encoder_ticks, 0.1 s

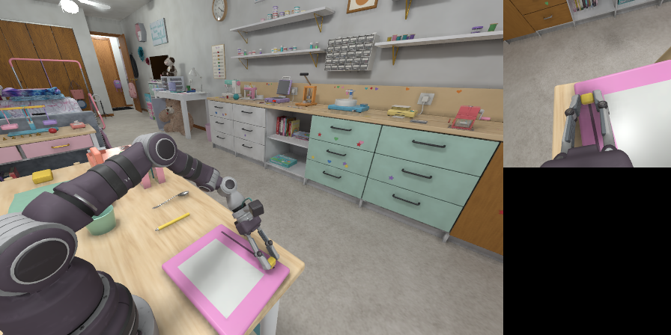R joints -24 69 -14 76 38 39 -102, 318 -76 40, 6 -68 -73, -100 -9 0, 22. Camera 65 -275 419, 64 64 -43, 71 -70 0
1776,2829,1885,2917,2480,2495,893,22

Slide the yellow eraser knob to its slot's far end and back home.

1779,2831,1884,2918,2478,2492,893,36
